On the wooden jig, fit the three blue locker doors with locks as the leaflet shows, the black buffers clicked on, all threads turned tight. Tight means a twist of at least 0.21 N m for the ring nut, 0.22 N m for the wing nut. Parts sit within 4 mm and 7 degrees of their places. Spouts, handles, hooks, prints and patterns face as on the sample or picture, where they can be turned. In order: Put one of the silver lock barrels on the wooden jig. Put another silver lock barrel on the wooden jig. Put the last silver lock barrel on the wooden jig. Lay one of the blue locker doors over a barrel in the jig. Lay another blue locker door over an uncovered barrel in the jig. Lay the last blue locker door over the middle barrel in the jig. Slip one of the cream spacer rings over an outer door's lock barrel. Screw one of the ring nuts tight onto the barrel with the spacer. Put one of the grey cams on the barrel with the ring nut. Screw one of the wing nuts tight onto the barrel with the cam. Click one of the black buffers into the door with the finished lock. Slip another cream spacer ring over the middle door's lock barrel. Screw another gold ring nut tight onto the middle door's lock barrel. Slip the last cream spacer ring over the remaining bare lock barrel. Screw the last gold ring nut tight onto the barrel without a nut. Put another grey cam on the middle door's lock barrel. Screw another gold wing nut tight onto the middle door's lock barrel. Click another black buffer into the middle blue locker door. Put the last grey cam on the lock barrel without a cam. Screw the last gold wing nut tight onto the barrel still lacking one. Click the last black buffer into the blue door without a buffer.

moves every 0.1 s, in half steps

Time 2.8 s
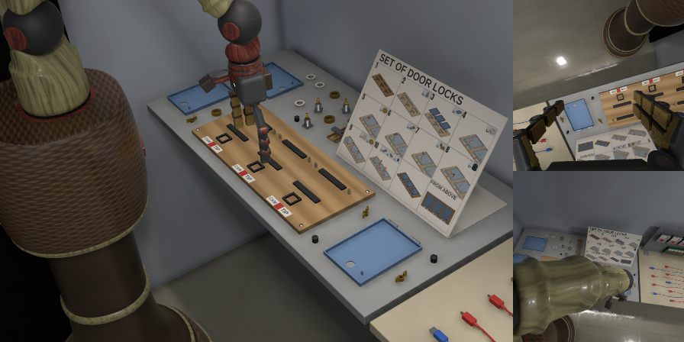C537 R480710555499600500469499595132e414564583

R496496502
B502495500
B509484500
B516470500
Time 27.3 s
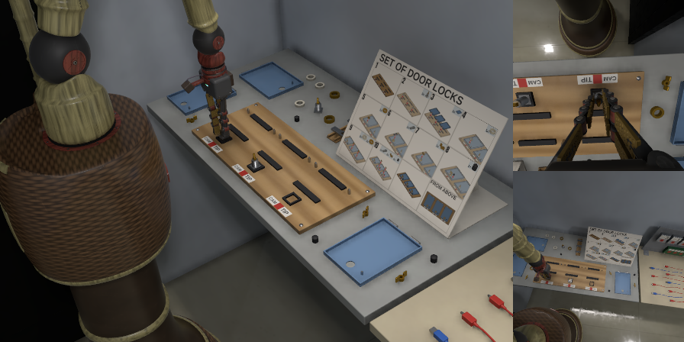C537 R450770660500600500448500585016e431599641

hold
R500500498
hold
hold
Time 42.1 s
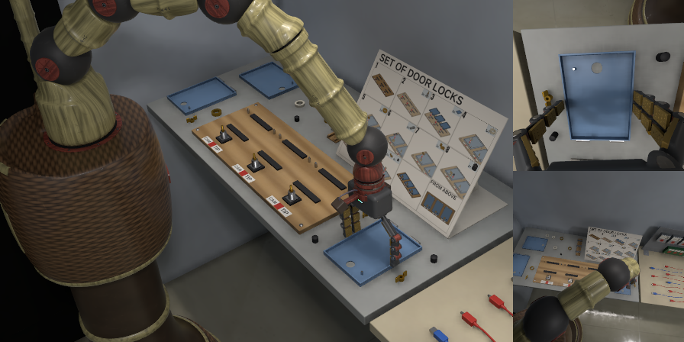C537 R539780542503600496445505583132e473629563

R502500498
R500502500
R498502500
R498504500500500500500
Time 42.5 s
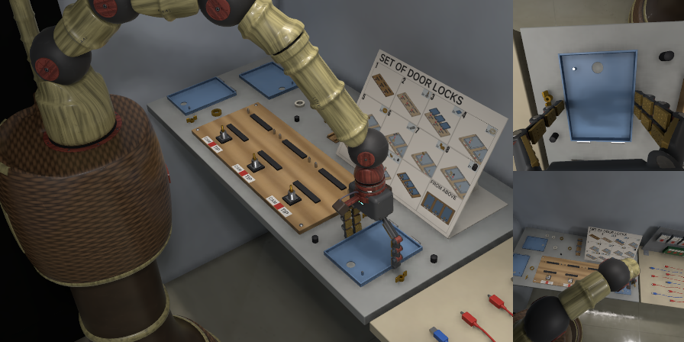C537 R540781542503600496445505583132e473630563

R496504500504500504500
R496502502508500505500
Re515514489
R498494500502500502500
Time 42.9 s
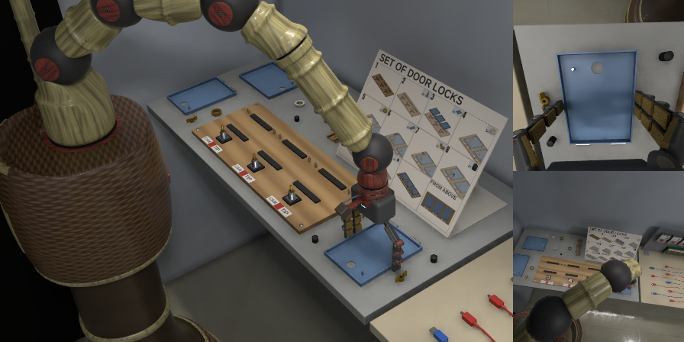C537 R540782542500600500444500583132e474632561

hold
R496496502500500500480
R498496502
hold
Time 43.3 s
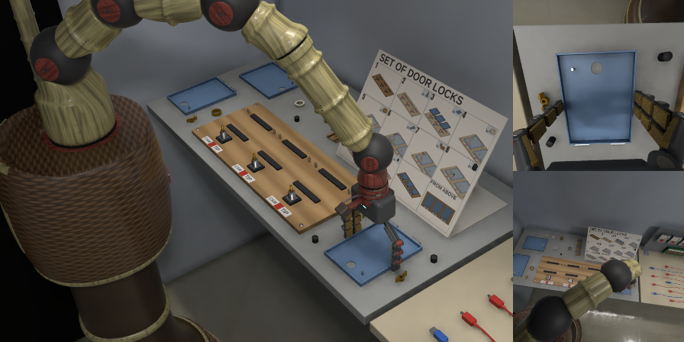C537 R539782542500600500444500583130e474632561

hold
hold
hold
hold
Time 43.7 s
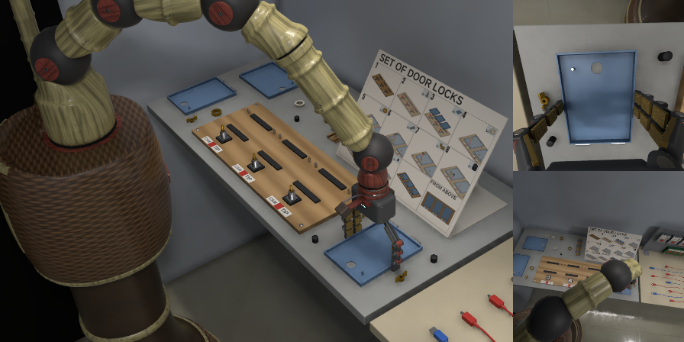C537 R540782542500600500444500583130e474632561

hold
hold
hold
R498486500
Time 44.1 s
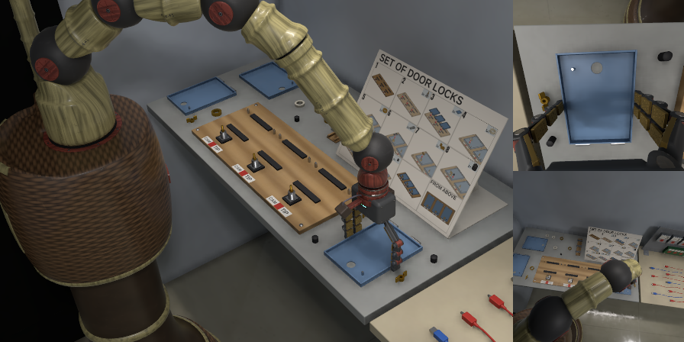C537 R539782542500600500445500583129e474632561

R496470502
R494442506
R489420515
R482408533
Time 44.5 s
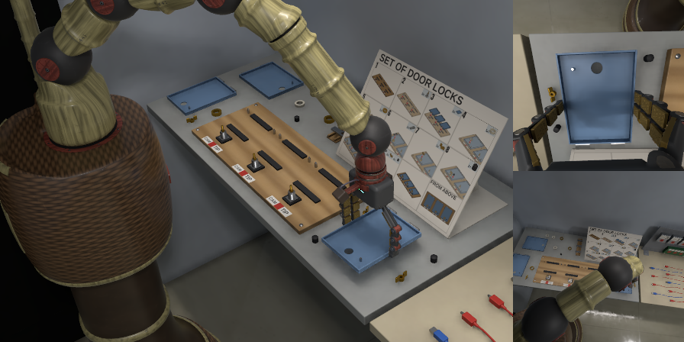C537 R538770544500600500445500583129e471623563

R470416554
R457440575
R450464588502502502500
R449484594
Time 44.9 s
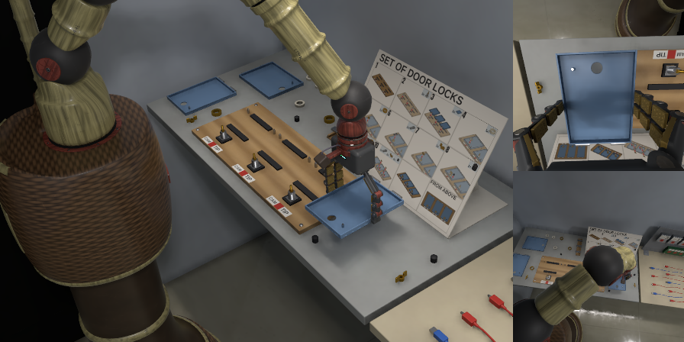C537 R530759560500600500445500584129e465609572

R449492594
R447496594500502500500
R447496594
R447498596
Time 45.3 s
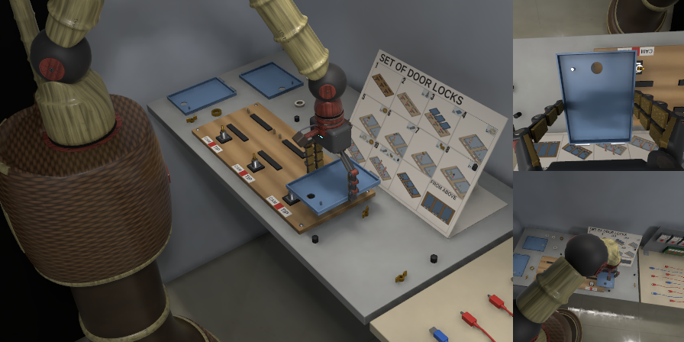C537 R519760579500600499446501584129e461603583

R447500594502500502500
R450506586
R457514573
R471520548
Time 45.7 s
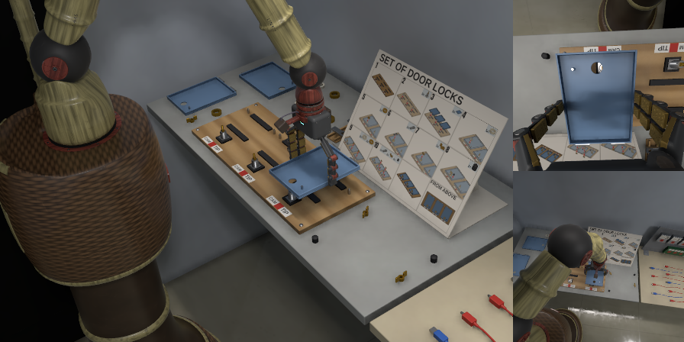C537 R510762596500600499446500584129e458601593

R486518525
R494510506
hold
hold
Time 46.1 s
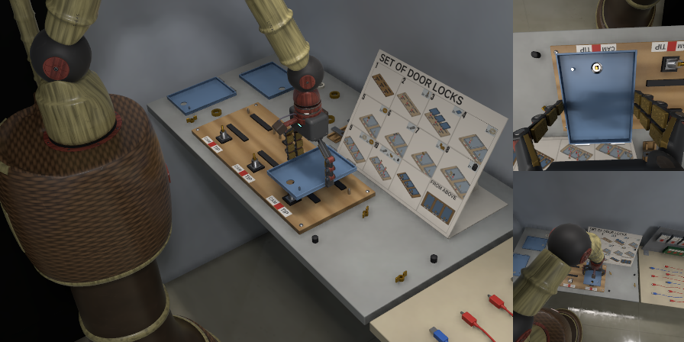C537 R509765598499600500446500584129e459603595

hold
R498506500
R500518500500502500500
R500524500
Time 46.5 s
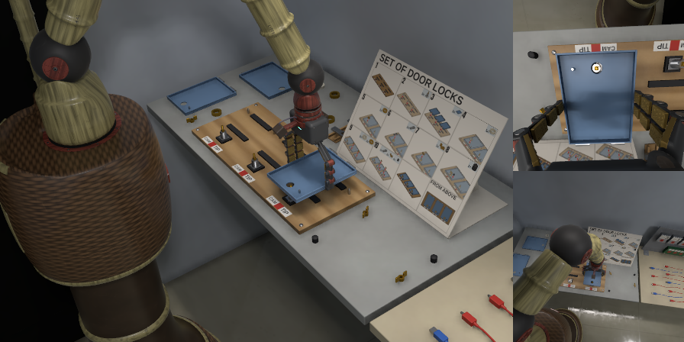C537 R509768598499600500447499585129e460605595

R500520500500500498500
R498516500
R496512500
R498512500
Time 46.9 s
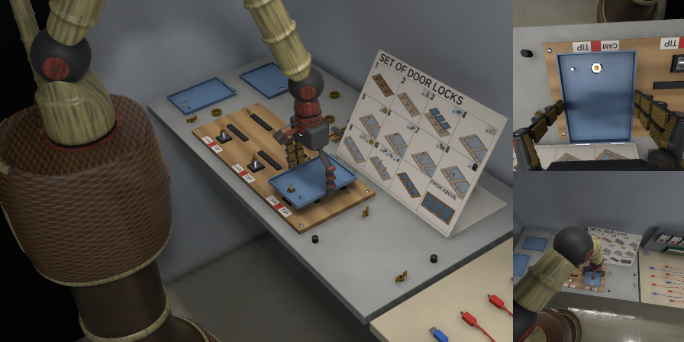C537 R509772598500600500447500585129e462608595

R498514500
R498514500
R498512500
R498510500
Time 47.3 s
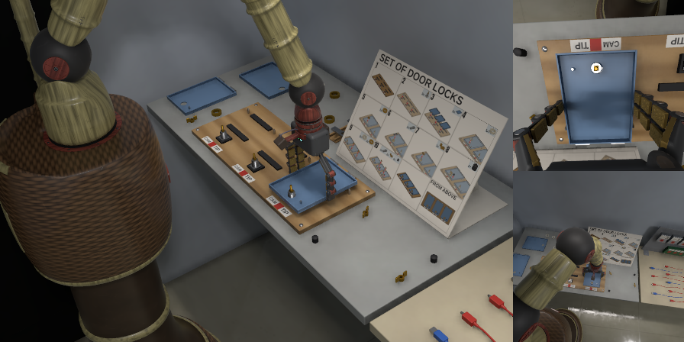C537 R509776598500600500447500585129e464611595

R498506500
hold
R498498500
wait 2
R498498498500500500510
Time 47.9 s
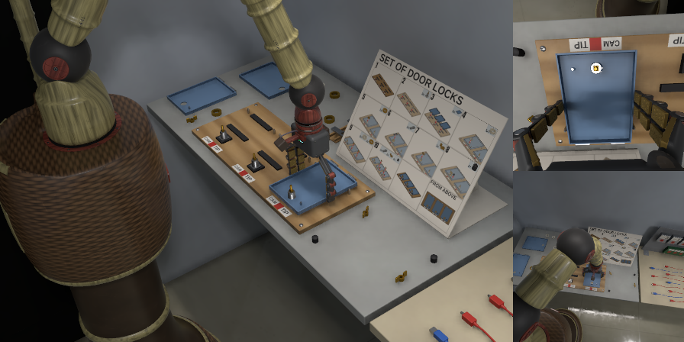C537 R509777598500600500447500585129e465612595

hold
hold
hold
R498498500
hold
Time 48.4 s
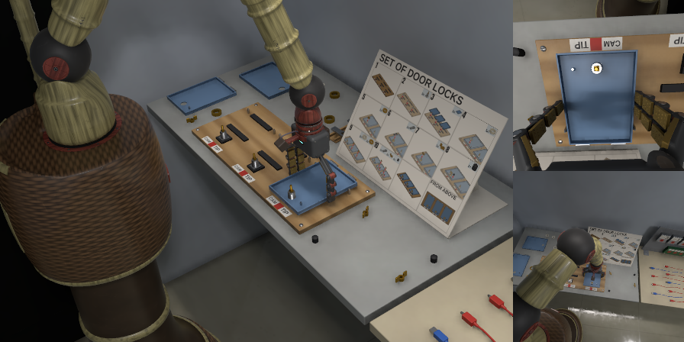C537 R509777598499600500447500585132e465612595

hold
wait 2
R498482500
R498466502
R497438508
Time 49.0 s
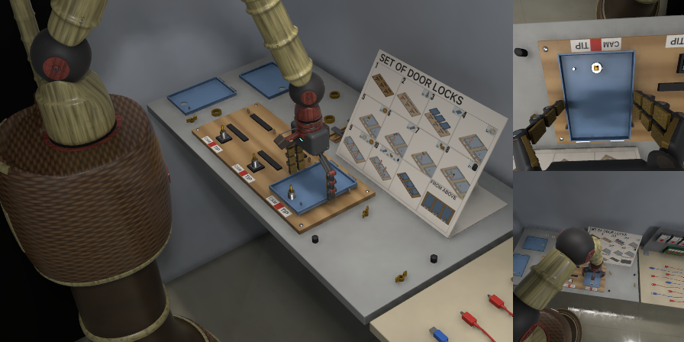C537 R509774598500600500447500585132e463610595

R491420521
R489416549500494500500
R484430577500488500500
R481456600500482500500
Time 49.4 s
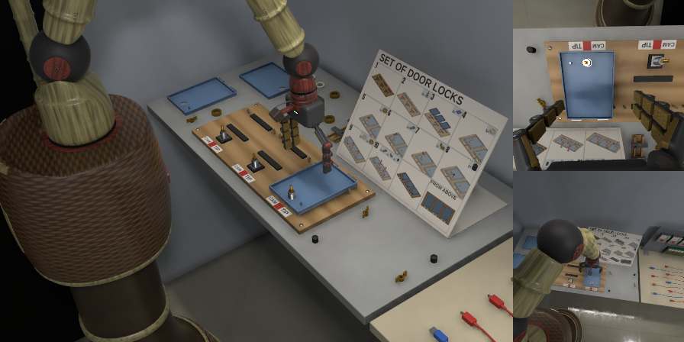C537 R507759607501600500443501582132e455598600

R478480610500474500500
R478494612500468500500
R478496612500464500500
R478496612500460500500
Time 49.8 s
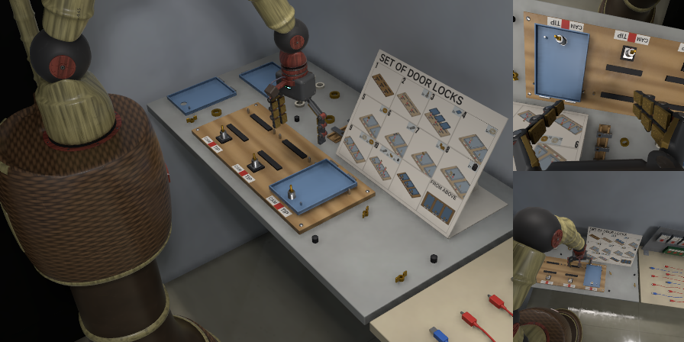C537 R503756630501600498427502568132e451597614

R478498612500458500500
R478498610502460500500
R478498610502460500500
R480496612502460498500
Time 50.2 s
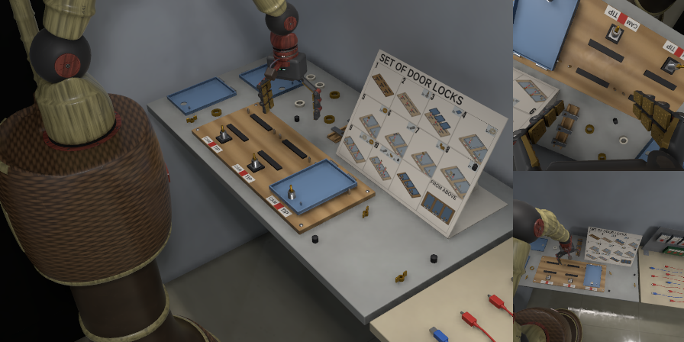C537 R499756654502600498410502544132e447599628

R478498610502460498500
R478496610502460500500
R478496610502460500500
R480496610502460500500
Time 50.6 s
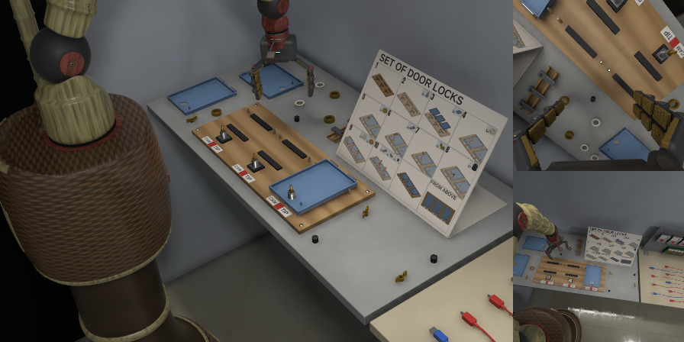C537 R494756677503600498401503516132e443602640

R480496610502462500500
R478496610502462498500
R478496610502460498500
R478496608502460498500
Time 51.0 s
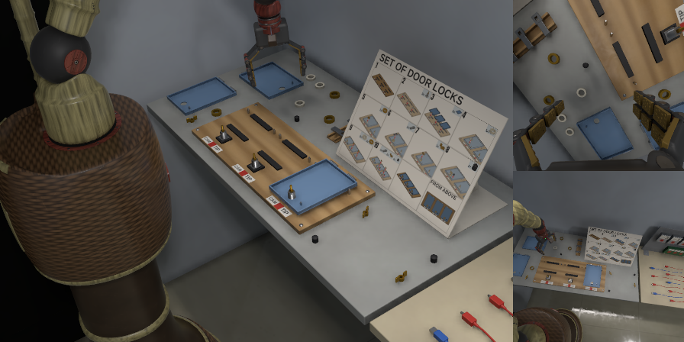C537 R490756701504600499401504487132e439607652

R480496608504460500500
R478498608504462500500
R478504608502464500500
R479520602502468498500
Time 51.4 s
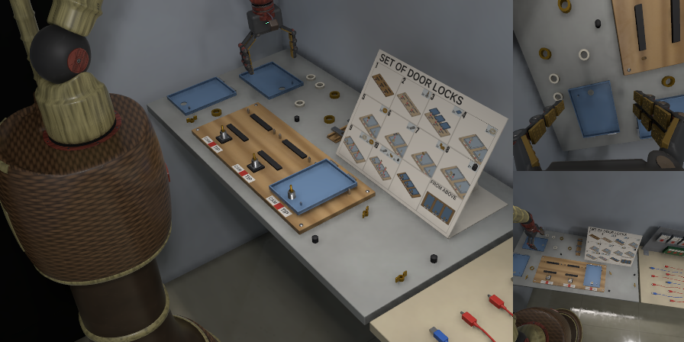C537 R486757724504600501408504460132e436614664

R483540591502474498500
R487564567502482500500
R491574543504490500500
R495562516504496500500
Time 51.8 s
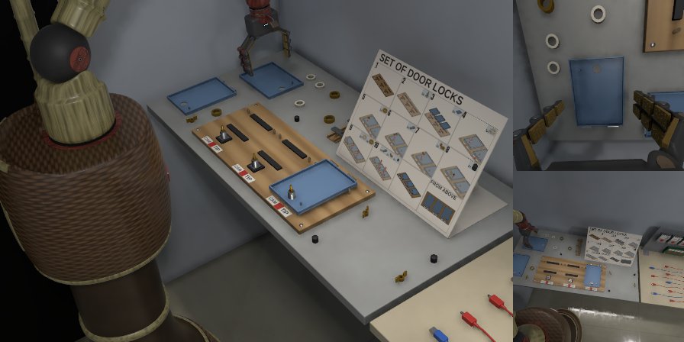C537 R483770740504600501415504447132e435629674

R498538502
R500514496
hold
hold
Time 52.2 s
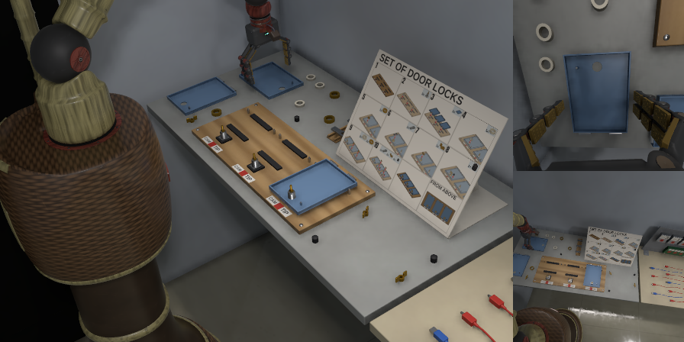C537 R483775741504600502415505447132e436633675

hold
hold
R500496496
R502496494
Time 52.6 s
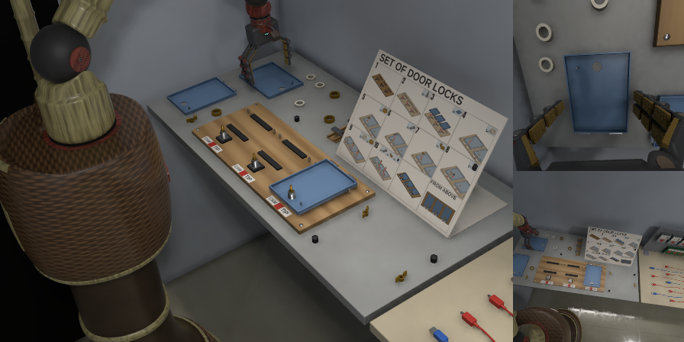C537 R483775741504600503415505447132e436633675

R500496494
hold
hold
hold
R500504498
